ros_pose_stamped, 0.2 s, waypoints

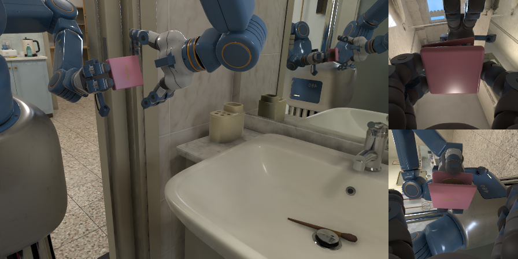R 328 -218 1125, -21 94 -27, 7 -26 -96, 115, tips 0 -71 116, 15 70 118, -15 70 118. L 300 -156 1109, 18 -95 24, 98 18 0, 58, tips 0 41 115, 16 -39 117, -15 -40 117. Camera -6 -704 1196, 66 67 -33, 72 -69 2
right_pose: {position: {x: 0.3280, y: -0.2183, z: 1.1253}, orientation: {x: -0.791, y: -0.092, z: 0.061, w: 0.602}}
right_gripper: {position: 0.1146}
right_thumb: {thumb_x: 0.0000, thumb_y: -0.0707, thumb_z: 0.1162}
right_index: {index_x: 0.0152, index_y: 0.0697, index_z: 0.1176}
right_middle: {middle_x: -0.0154, middle_y: 0.0696, middle_z: 0.1176}
left_pose: {position: {x: 0.2999, y: -0.1558, z: 1.1089}, orientation: {x: 0.393, y: 0.474, z: -0.503, w: 0.606}}
left_gripper: {position: 0.0577}
left_thumb: {thumb_x: 0.0000, thumb_y: 0.0407, thumb_z: 0.1154}
left_index: {index_x: 0.0157, index_y: -0.0395, index_z: 0.1171}
left_middle: {middle_x: -0.0148, middle_y: -0.0398, middle_z: 0.1170}

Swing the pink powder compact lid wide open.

right_pose: {position: {x: 0.3276, y: -0.2179, z: 1.1251}, orientation: {x: -0.791, y: -0.092, z: 0.061, w: 0.602}}
right_gripper: {position: 0.1085}
right_thumb: {thumb_x: 0.0000, thumb_y: -0.0637, thumb_z: 0.1161}
right_index: {index_x: 0.0152, index_y: 0.0616, index_z: 0.1177}
right_middle: {middle_x: -0.0154, middle_y: 0.0616, middle_z: 0.1176}
left_pose: {position: {x: 0.2998, y: -0.1557, z: 1.1090}, orientation: {x: 0.393, y: 0.474, z: -0.503, w: 0.607}}
left_gripper: {position: 0.0428}
left_thumb: {thumb_x: 0.0000, thumb_y: 0.0211, thumb_z: 0.1095}
left_index: {index_x: 0.0155, index_y: -0.0234, index_z: 0.1131}
left_middle: {middle_x: -0.0150, middle_y: -0.0239, middle_z: 0.1130}
